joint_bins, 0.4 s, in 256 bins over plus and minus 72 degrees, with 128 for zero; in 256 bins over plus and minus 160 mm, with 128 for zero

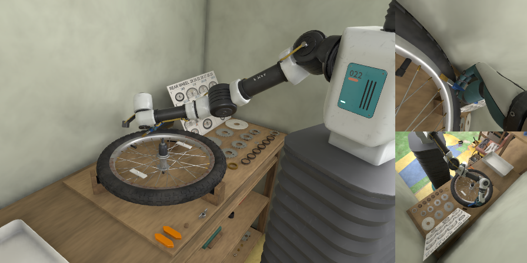R joints 26 45 37 -10 -76 48, 266 -757 914, -56 -7 -82, 13 -99 0, 8, tips 16 33 125, 24 56 125, 7 57 125, -10 43 56, -22 42 51. Torso joints 444. Base. Camera 706 316 1477, -48 -75 -45, -85 52 4

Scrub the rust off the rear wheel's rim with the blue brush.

112 136 148 146 101 146 0 128 127 128 128 128 128 128 128 128 128 128 128 128 128 128 128 128 128 128
